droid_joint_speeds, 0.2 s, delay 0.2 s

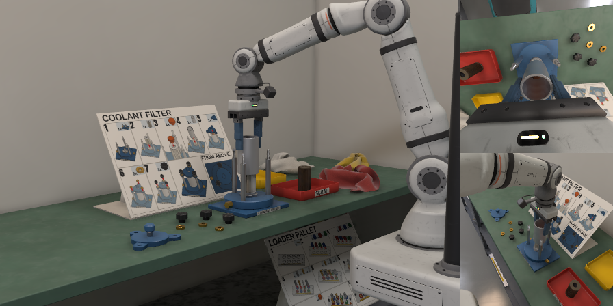R joints -22 12 100 1 67 22, 501 185 177, 0 1 -100, 0 100 1, 58. Torso joints 415. Camera -603 1277 401, 72 -67 -16, -68 -73 -1

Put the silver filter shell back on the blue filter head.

[0.00, 0.07, 0.14, 0.00, -0.21, -0.01, 0.57, 0.000]
